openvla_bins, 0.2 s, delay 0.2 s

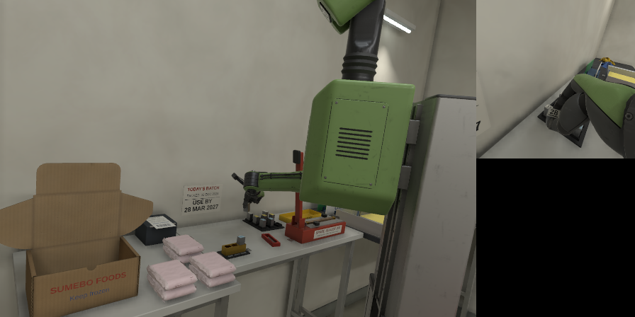R 41 206 1395, -34 77 54, 60 -26 75, 6, tips 15 31 124, 16 59 126, 6 45 63, -10 43 55. Base. Camera 491, 11 -99 -13

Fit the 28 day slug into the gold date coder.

120 128 100 130 100 123 0 128 128 128 128 128 128 128 128 128 128 128 128 128 128 128
